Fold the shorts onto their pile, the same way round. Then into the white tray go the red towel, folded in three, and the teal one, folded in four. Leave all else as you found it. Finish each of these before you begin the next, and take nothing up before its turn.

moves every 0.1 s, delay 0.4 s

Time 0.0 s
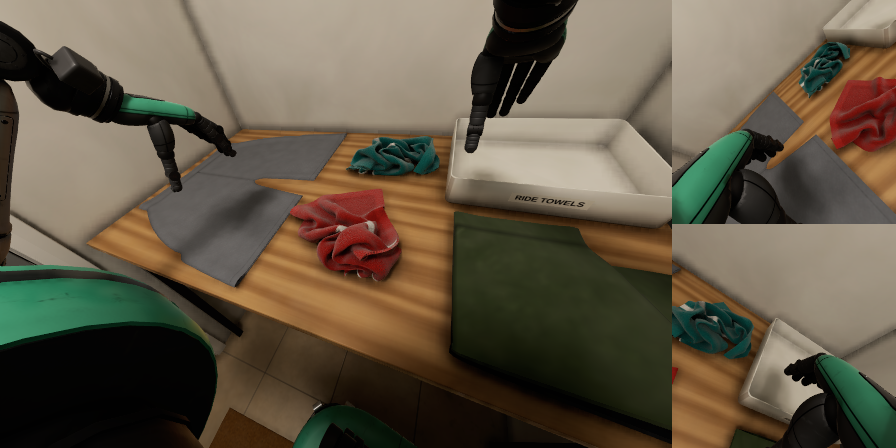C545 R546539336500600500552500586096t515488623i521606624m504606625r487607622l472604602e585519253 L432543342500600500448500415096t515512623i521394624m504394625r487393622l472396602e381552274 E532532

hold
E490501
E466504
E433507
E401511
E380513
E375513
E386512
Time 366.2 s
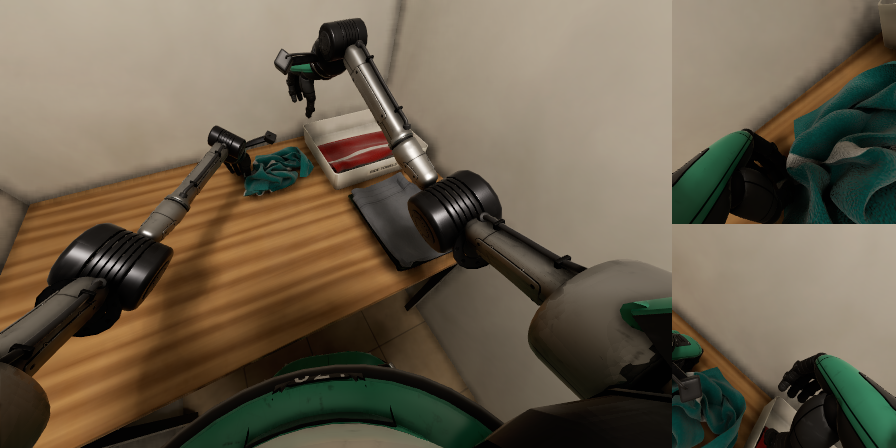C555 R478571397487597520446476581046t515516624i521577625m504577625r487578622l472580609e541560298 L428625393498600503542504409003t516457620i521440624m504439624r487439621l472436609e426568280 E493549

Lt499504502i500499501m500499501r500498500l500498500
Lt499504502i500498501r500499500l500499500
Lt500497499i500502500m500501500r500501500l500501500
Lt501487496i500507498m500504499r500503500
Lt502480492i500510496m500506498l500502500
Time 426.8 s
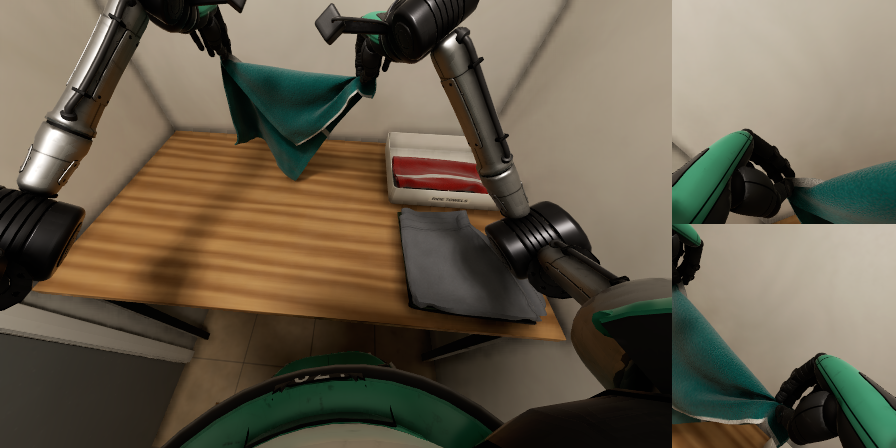C554 R512543373493589546487454588002t513545621i519561625m504561626r487555622l472555609e572569297 L440541398496588547508547412000t515454622i521441626m505445625r487450621l472448609e408550288 E493549

hold
hold
hold
hold
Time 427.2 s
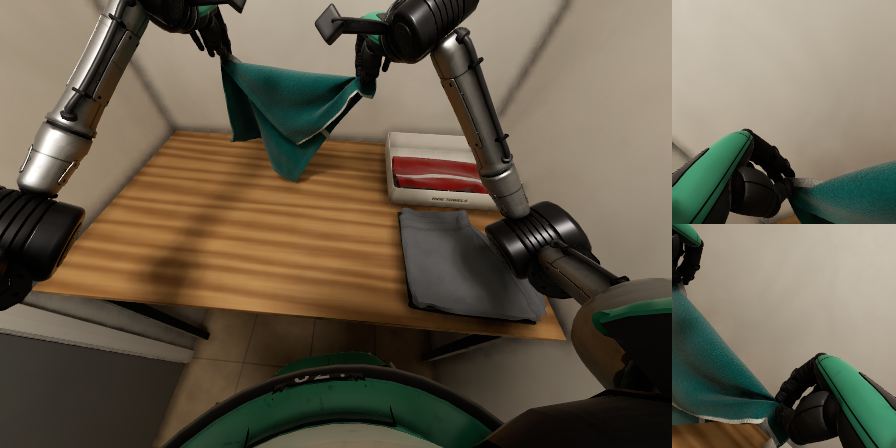C554 R512543373493589546487454588002t513545621i519561625m504561626r487555622l472555609e572569297 L440541398496588547508547412000t515454622i521441626m505445625r487450621l472448609e408550288 E493549

hold
hold
hold
hold
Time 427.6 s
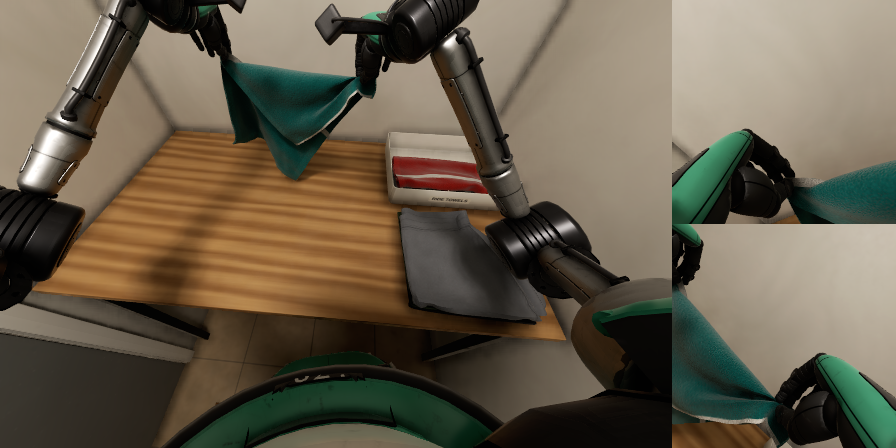C554 R512543373493589546487454588002t513545621i519561625m504561626r487555622l472555609e572569297 L440541398496588547508547412000t515454622i521441626m505445625r487450621l472448609e408550288 E493549

hold
hold
hold
hold
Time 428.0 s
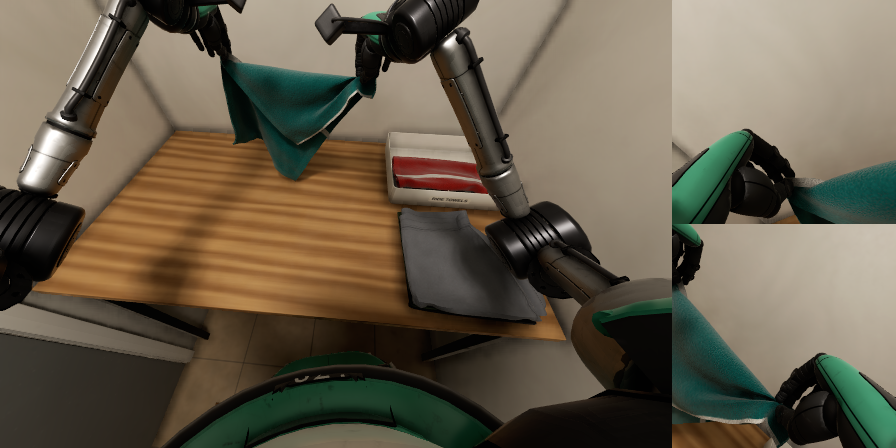C554 R512543373493589546487454588002t513545621i519561625m504561626r487555622l472555609e572569297 L440541398496588547508547412000t515454622i521441626m505445625r487450621l472448609e408550288 E493549

hold
hold
hold
hold
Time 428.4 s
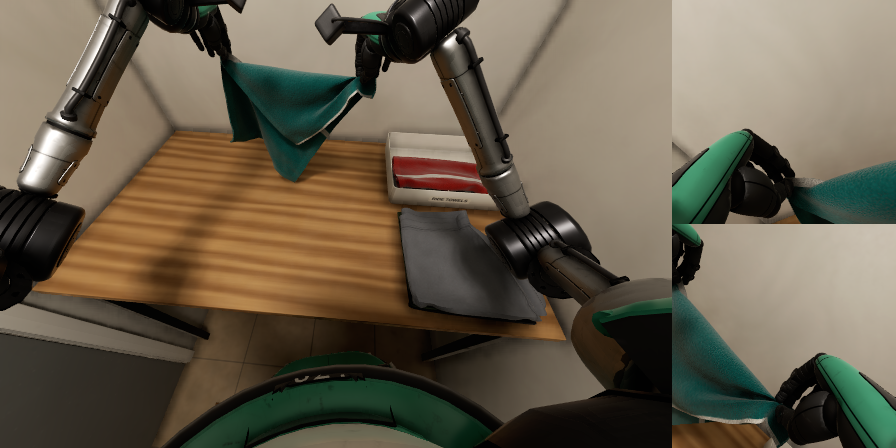C554 R512543373493589546487454588002t513545621i519561625m504561626r487555622l472555609e572569297 L440541398496588547508547412000t515454622i521441626m505445625r487450621l472448609e408550288 E493549

hold
hold
hold
hold
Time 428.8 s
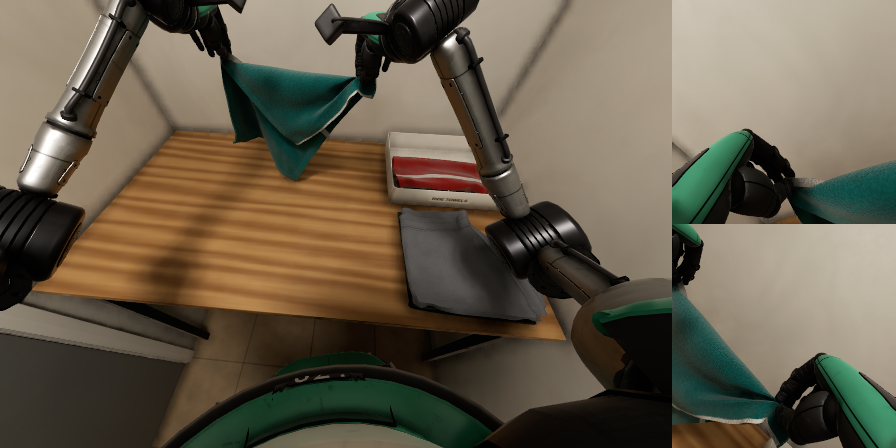C554 R512543373493589546487454588002t513545621i519561625m504561626r487555622l472555609e572569297 L440541398496588547508547412000t515454622i521441626m505445625r487450621l472448609e408550288 E493549

hold
hold
hold
hold
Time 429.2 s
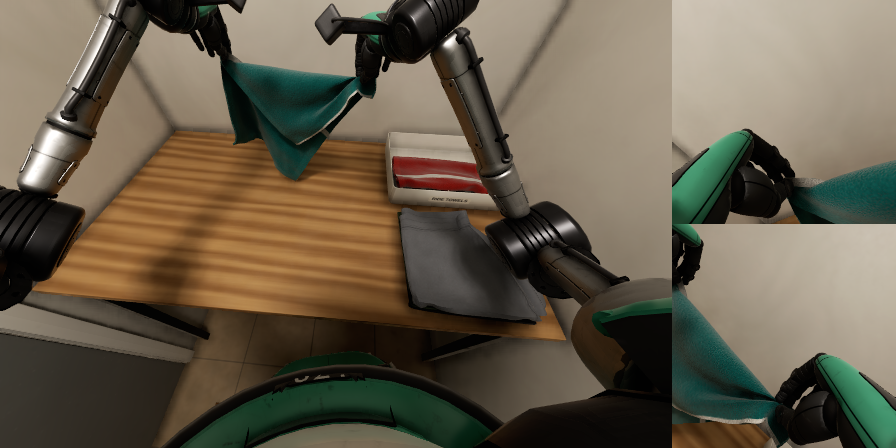C554 R512543373493589546487454588002t513545621i519561625m504561626r487555622l472555609e572569297 L440541398496588547508547412000t515454622i521441626m505445625r487450621l472448609e408550288 E493549

hold
hold
hold
hold
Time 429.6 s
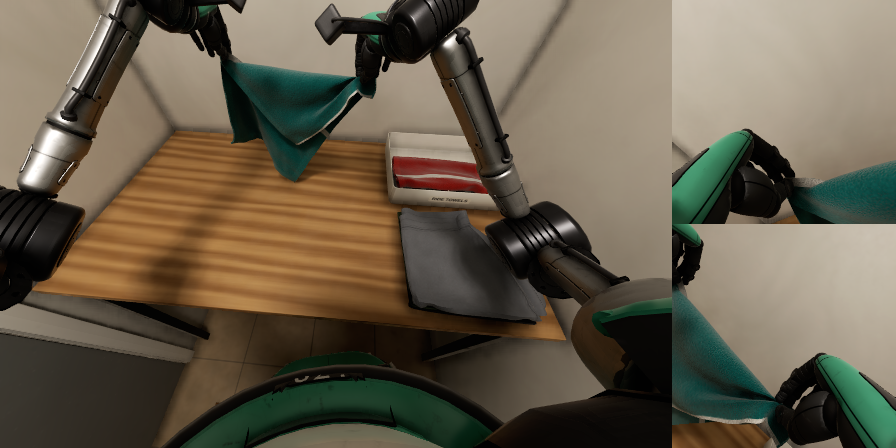C554 R512543373493589546487454588002t513545621i519561625m504561626r487555622l472555609e572569297 L440541398496588547508547412000t515454622i521441626m505445625r487450621l472448609e408550288 E493549

hold
hold
hold
hold
hold
